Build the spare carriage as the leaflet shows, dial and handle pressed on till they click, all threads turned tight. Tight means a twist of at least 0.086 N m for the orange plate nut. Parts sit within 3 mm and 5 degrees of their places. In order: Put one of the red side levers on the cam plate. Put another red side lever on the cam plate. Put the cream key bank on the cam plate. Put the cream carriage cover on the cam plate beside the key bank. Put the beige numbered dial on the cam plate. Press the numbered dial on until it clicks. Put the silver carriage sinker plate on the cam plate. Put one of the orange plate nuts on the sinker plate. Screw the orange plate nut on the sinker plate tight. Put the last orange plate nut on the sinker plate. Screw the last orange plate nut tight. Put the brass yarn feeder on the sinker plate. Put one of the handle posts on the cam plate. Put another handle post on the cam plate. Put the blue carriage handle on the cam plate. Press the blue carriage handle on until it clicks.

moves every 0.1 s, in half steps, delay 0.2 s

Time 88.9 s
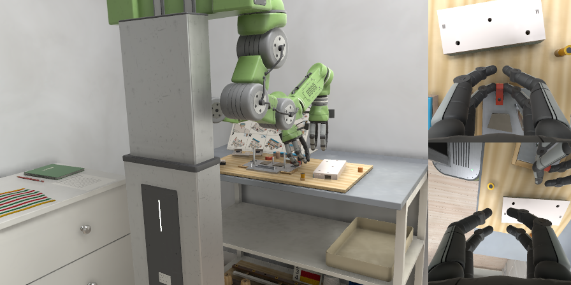C512 R594586621500600500535500594025t518480647i518520646m482520646r482480646e547547564 L585610655535592481444504417008t518512646i518487646m482488646r482513647e496550629

hold
L496494500r500490497
L496490500e501504502
L497488499
L497488499
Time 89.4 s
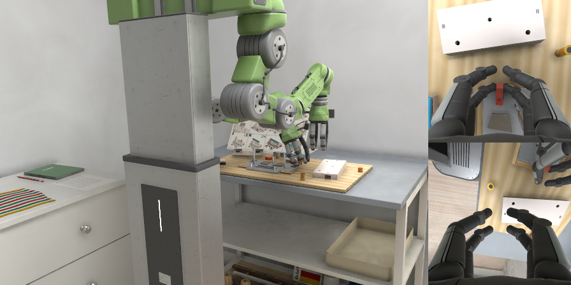C512 R594586621500600500535500594025t518480647i518520646m482520646r482480646e547547564 L585609655534592481444504417008t518512646i518487646m482487646r482513647e496550629

L500490500
Lr500490496
L499498498
hold
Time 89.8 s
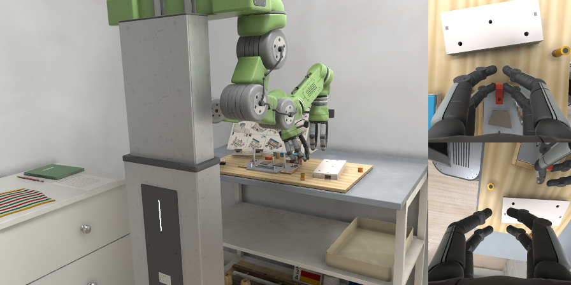C512 R594586621500600500535500594025t518480647i518520646m482520646r482480646e547547564 L585607656535592481444504417008t518512646i518487646m482487647r482513647e496550630

L497498499m500509497
hold
L497498499499500498500
L497498499495500496500
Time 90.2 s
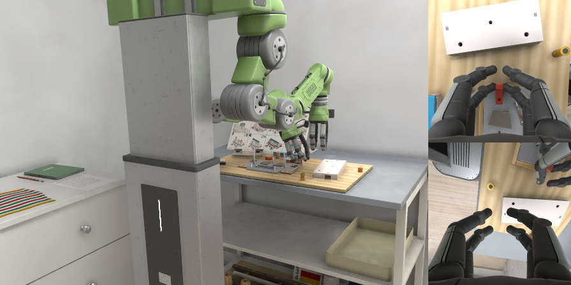C512 R594586621500600500535500594025t518480647i518520646m482520646r482480646e547547564 L585607655535592481444504417008t518512646i518487646m482487647r482513647e496550629

L496500500495500496500
L496504500495502496500r500490496
L497506499
L497508499499500498500
